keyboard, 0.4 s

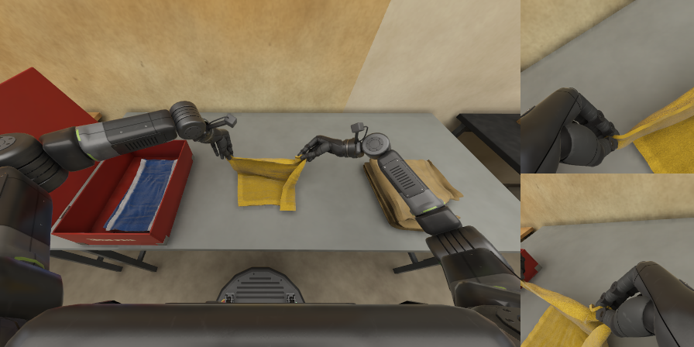R 157 468 430, -79 57 -22, -22 6 97, 0, tips 17 45 124, 22 56 127, 5 54 127, -13 47 122, -28 49 109. L -113 466 431, 21 96 -18, -9 -16 -98, 0, tips 15 -42 124, 21 -51 126, 4 -49 126, -13 -47 122, -28 -49 109. Base. Head 0 52. Camera 600, 0 80 60, 100 0 0

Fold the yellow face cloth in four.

R> f28 w35 k1 l4 L> f29 w34 k2 j1
